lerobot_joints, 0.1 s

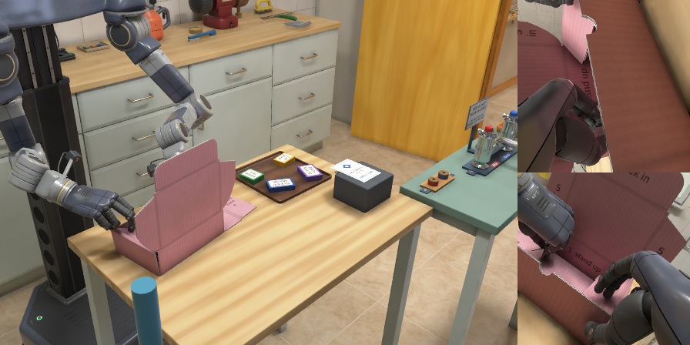R joints 85 -9 -61 112 44 -67 -43, 473 -175 65, 36 33 -88, 86 24 44, 37, tips 15 16 124, 24 68 125, 7 68 125, -10 41 61, -22 41 55. L joints 22 39 -75 86 11 -49 -21, 564 -14 30, 62 22 -75, -34 94 -1, 0, tips 14 -36 124, 24 -48 125, 6 -46 123, -10 -43 56, -22 -42 51. Torso joints 559. Base. Camera 1304 -756 741, -53 70 -48, 79 61 1
{"right_j1.pos": 84.9, "right_j2.pos": -8.7, "right_j3.pos": -61.2, "right_j4.pos": 111.6, "right_j5.pos": 43.5, "right_j6.pos": -67.1, "right_j7.pos": -43.4, "right_grip.pos": 39, "right_thumb_x.pos": 15.4, "right_thumb_y.pos": 15.9, "right_thumb_z.pos": 124.4, "right_index_x.pos": 23.8, "right_index_y.pos": 67.5, "right_index_z.pos": 125.3, "right_middle_x.pos": 7.5, "right_middle_y.pos": 68.2, "right_middle_z.pos": 125.0, "right_ring_x.pos": -9.7, "right_ring_y.pos": 41.2, "right_ring_z.pos": 61.1, "right_little_x.pos": -21.8, "right_little_y.pos": 40.5, "right_little_z.pos": 55.3, "left_j1.pos": 21.8, "left_j2.pos": 39.2, "left_j3.pos": -75.0, "left_j4.pos": 86.4, "left_j5.pos": 10.8, "left_j6.pos": -49.3, "left_j7.pos": -21.2, "left_grip.pos": 0, "left_thumb_x.pos": 14.2, "left_thumb_y.pos": -35.7, "left_thumb_z.pos": 123.9, "left_index_x.pos": 23.7, "left_index_y.pos": -48.4, "left_index_z.pos": 125.1, "left_middle_x.pos": 5.8, "left_middle_y.pos": -45.7, "left_middle_z.pos": 123.1, "left_ring_x.pos": -9.9, "left_ring_y.pos": -42.8, "left_ring_z.pos": 55.9, "left_little_x.pos": -22.3, "left_little_y.pos": -41.6, "left_little_z.pos": 50.9, "t1.pos": 558.6, "forward.pos": 0.0, "left.pos": 0.0, "turn_left.pos": 0.0}

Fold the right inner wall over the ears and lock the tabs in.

{"right_j1.pos": 85.1, "right_j2.pos": -6.2, "right_j3.pos": -61.7, "right_j4.pos": 110.5, "right_j5.pos": 44.0, "right_j6.pos": -67.6, "right_j7.pos": -42.4, "right_grip.pos": 66, "right_thumb_x.pos": 15.4, "right_thumb_y.pos": 7.1, "right_thumb_z.pos": 124.1, "right_index_x.pos": 23.8, "right_index_y.pos": 86.0, "right_index_z.pos": 125.3, "right_middle_x.pos": 7.0, "right_middle_y.pos": 86.9, "right_middle_z.pos": 125.1, "right_ring_x.pos": -9.7, "right_ring_y.pos": 41.2, "right_ring_z.pos": 62.9, "right_little_x.pos": -21.4, "right_little_y.pos": 40.3, "right_little_z.pos": 56.4, "left_j1.pos": 21.5, "left_j2.pos": 39.1, "left_j3.pos": -75.4, "left_j4.pos": 84.3, "left_j5.pos": 12.2, "left_j6.pos": -48.4, "left_j7.pos": -21.4, "left_grip.pos": 1, "left_thumb_x.pos": 21.2, "left_thumb_y.pos": -78.7, "left_thumb_z.pos": 99.0, "left_index_x.pos": 16.0, "left_index_y.pos": -27.0, "left_index_z.pos": 113.2, "left_middle_x.pos": 3.7, "left_middle_y.pos": -28.5, "left_middle_z.pos": 111.6, "left_ring_x.pos": -9.9, "left_ring_y.pos": -43.0, "left_ring_z.pos": 55.7, "left_little_x.pos": -22.0, "left_little_y.pos": -41.6, "left_little_z.pos": 50.8, "t1.pos": 557.5, "forward.pos": 0.0, "left.pos": 0.0, "turn_left.pos": 0.0}
